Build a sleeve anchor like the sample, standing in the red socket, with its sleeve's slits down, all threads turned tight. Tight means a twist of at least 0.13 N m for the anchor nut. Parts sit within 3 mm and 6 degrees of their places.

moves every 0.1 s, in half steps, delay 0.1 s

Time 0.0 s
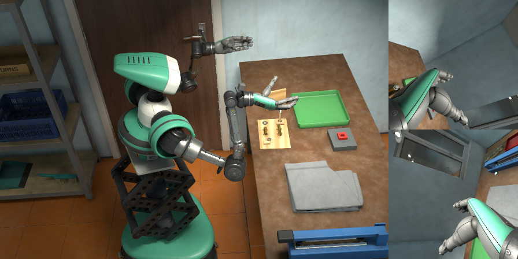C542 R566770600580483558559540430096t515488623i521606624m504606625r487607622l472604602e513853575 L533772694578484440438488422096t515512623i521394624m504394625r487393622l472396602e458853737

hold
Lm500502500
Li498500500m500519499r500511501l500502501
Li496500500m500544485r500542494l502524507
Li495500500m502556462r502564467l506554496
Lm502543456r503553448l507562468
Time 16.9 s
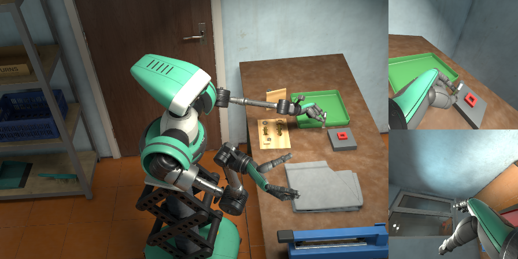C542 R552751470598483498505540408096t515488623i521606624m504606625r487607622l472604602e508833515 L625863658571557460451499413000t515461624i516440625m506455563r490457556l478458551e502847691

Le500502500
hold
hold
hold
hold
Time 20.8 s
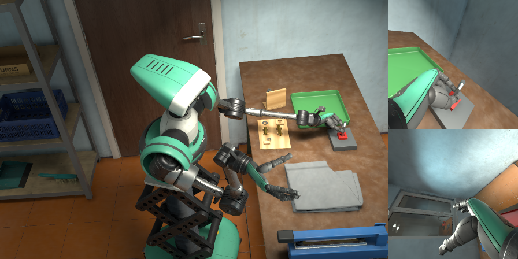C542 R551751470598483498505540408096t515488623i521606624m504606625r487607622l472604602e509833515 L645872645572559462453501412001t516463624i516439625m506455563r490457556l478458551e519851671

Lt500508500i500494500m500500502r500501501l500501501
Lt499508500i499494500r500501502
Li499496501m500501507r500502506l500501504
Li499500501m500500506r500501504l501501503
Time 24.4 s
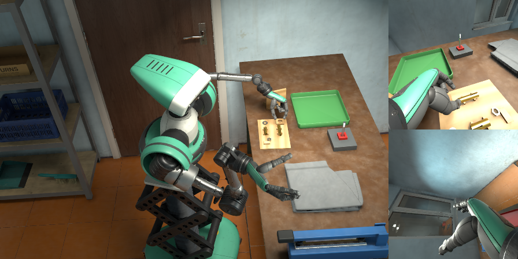C542 R551751470598482498505540408096t515488623i521606624m504606625r487607622l472604602e508833515 L576873678499586449400500502017t515476624i515431626m507457574r490460566l478461560e469824711

hold
L500500500
hold
hold
L499504492
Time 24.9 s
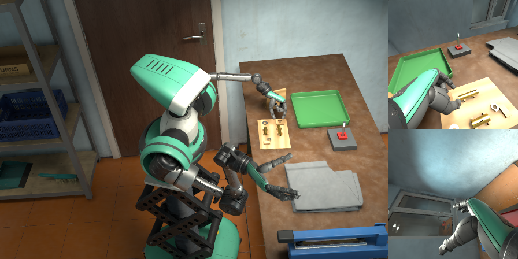C542 R552751470598483498505540408096t515488623i521606624m504606625r487607622l472604602e508833515 L575873678498586449400500504017t515476624i515431626m507457574r490460566l478461560e468825711

L500510481502500499500
L501518466
L502524457
L500528458
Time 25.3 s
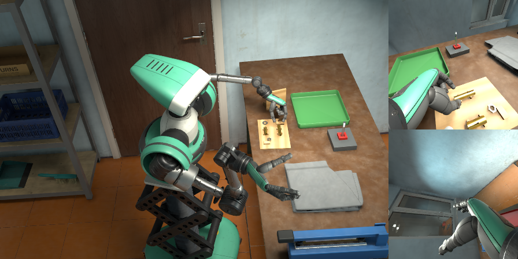C542 R551751470598482498505540408096t515488623i521606624m504606625r487607622l472604602e508833515 L575876674498587450400500504017t515476624i515431626m507457574r490460566l478461560e469825711

L499530466
L500530481
L499530492e510494503
L499524498e508492504
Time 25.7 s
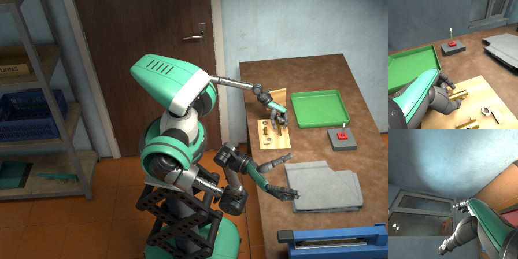C542 R552751470598483498505540408096t515488623i521606624m504606625r487607622l472604602e508833515 L575882668498587450400500504017t515476624i515431626m507457574r490460566l478461560e471825711

L500516500e504500501
hold
hold
hold
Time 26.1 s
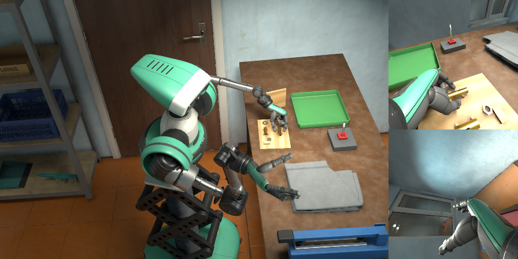C542 R552751470598483498505540408096t515488623i521606624m504606625r487607622l472604602e509833515 L576885668498587450400500504017t515476624i515431626m507457574r490460566l478461560e472824711

L498500501501500502500
Lt500496500i500505500
Lt500494500i500507500
Li500507500
Lt500495500i501507500
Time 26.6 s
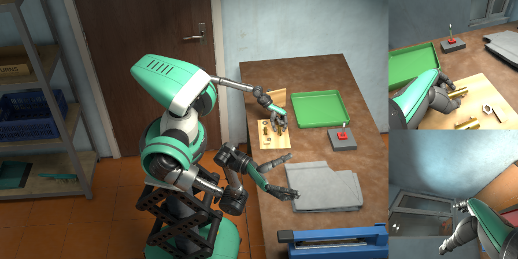C542 R552751470598483498505540408096t515488623i521606624m504606625r487607622l472604602e509833515 L575885668498587450400499504012t515473624i515435626m507457574r490460566l478461560e472824711

Lt500496500i501507500
Lt500496500i501507500
Lt500499500i500504499
Lt500494498i501507497m500500499r500500499l501500499
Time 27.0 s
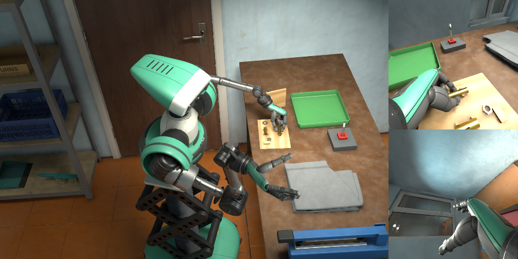C542 R551751470598483498505540408096t515488623i521606624m504606625r487607622l472604602e509833515 L575885668498587450400499504005t515469625i516441627m507457574r490460566l478461560e472824711

Lt501490497i502511496m500500497r500500497l501500497
Lt501488496i502512495
Lm500500497r500500497
Lt501488497i502513496m500500497r500500497l501500497
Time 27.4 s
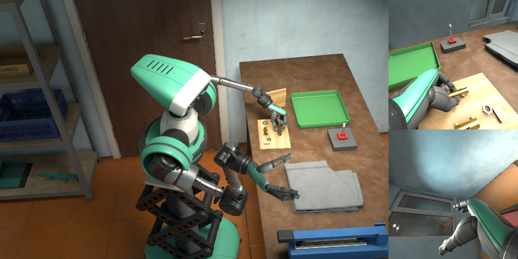C542 R552751470598483498505540408096t515488623i521606624m504606625r487607622l472604602e509833515 L575885668498587450400499504004t515468624i516442626m507456572r490460564l479461557e472824711

Lm500500497
Lm500500497r500500497
Lm500500497r500499497l500500498
L500498500
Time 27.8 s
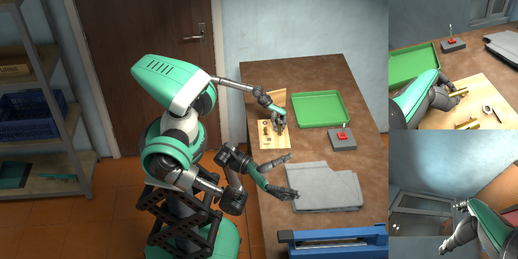C542 R552751470598483498505540408096t515488623i521606624m504606625r487607622l472604602e509833515 L575885668498587450400499504003t515468624i516442626m507456569r490460560l479461555e472824711

L500492500m500500497r500499497l500499498
L502484499502500499500
L506474498504502499500t501488496m500500497r500499498
L511466494508504499500m500499498l500499499
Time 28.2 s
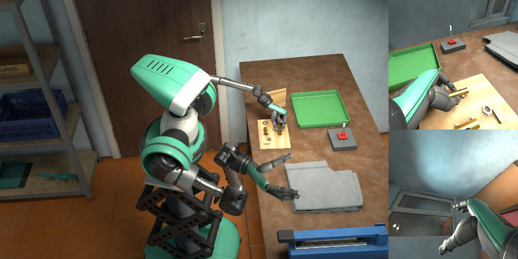C542 R552751470598483498505540408096t515488623i521606624m504606625r487607622l472604602e509833515 L576884668498587451400500504004t515468625i516442626m507456565r490459557l479460552e472824712

L522460490516510499500
L533458486523514498500m500499499r499499499
L543460483528516496500
L547464482532518495500
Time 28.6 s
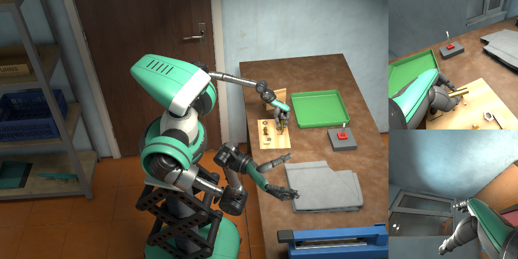C542 R551751470598482498505540408096t515488623i521606624m504606625r487607622l472604602e509833515 L580876666496592460401500510004t515468624i516442626m507455563r490458556l479459551e477820713

L548464479532518495500
L548462479532518493500
L548464479533520491500
L547464482533520491500
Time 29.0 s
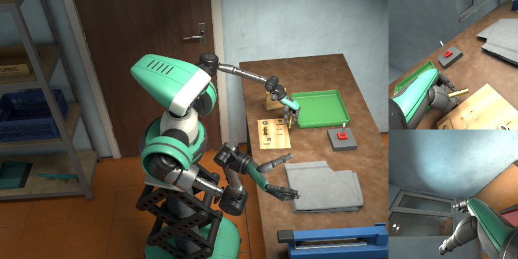C542 R552751470598483498505540408096t515488623i521606624m504606625r487607622l472604602e509833515 L589869663496598482403500523004t515468624i516442626m507455563r490458556l478459551e492809713

L546464480533518491500
L546464480532518489500
L546466480531520487500
L546466480531520485500
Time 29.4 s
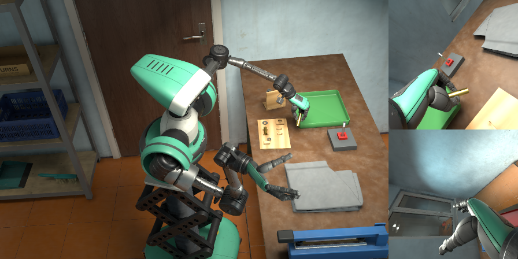C542 R552751470598483498505540408096t515488623i521606624m504606625r487607622l472604602e509833515 L599862659502600506407499536004t515468624i516442626m507455563r490458556l478459551e505797709

L544466480531520485500e542468475
L545466482528520484500e536472475
L544468480528518484500
L546466480529518481500
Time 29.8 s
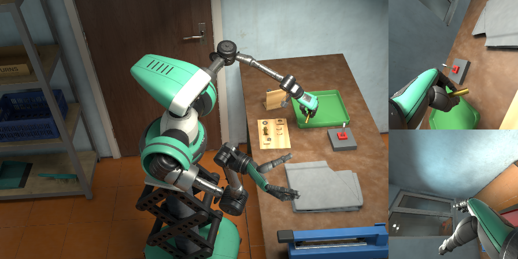C542 R552751470598483498505540408096t515488623i521606624m504606625r487607622l472604602e509833515 L609855656514595527413499549004t515468624i516442626m507455563r490458556l478459551e514790704

L544468480529520479500
L543468483527520480500
L543468483527520480500
L543468483524520479500
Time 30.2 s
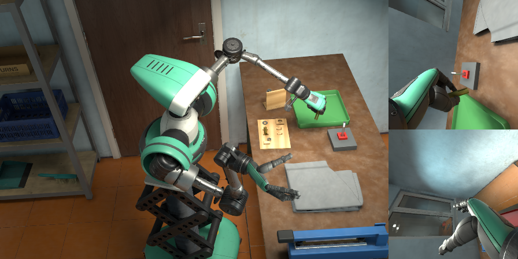C542 R552751470598483498505540408096t515488623i521606624m504606625r487607622l472604602e508833515 L619848653531585542420500560004t515468624i516442626m507455563r490458556l478459551e521783698

L543468483524520477500
L545470484524518477500
L549482483523518475500
L555494481521518476500
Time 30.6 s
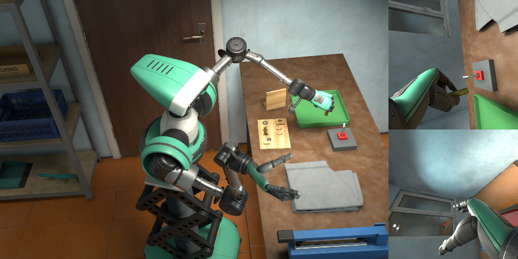C542 R552751470598483498505540408096t515488623i521606624m504606625r487607622l472604602e508833515 L629841649550570551429500570004t515468624i516442626m507455563r490458556l478459551e525780693

L559512481520516478500
L562524483517514481500e539504453
L549528487510512486500e532500457
L533520491505508490500
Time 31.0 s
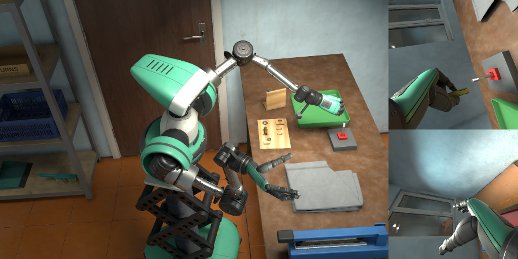C542 R551751470598483498505540408096t515488623i521606624m504606625r487607622l472604602e509833515 L642842646565554553437499578004t515468624i516442626m507455563r490458556l478459551e532781685

L514510497502504495500
hold
L500498500
hold
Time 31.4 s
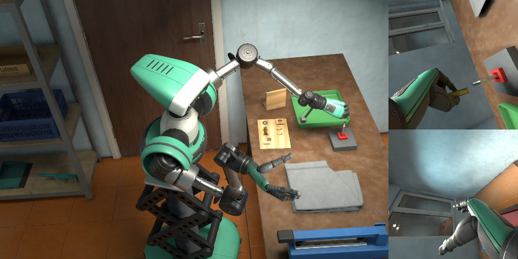C542 R552751470598483498505540408096t515488623i521606624m504606625r487607622l472604602e508833515 L646844644569550552440500580004t515468624i516442626m507455563r490458556l478459551e535782681

hold
hold
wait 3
L498506494497500499500
L499512490496500499500t502489497r500499500l500499499
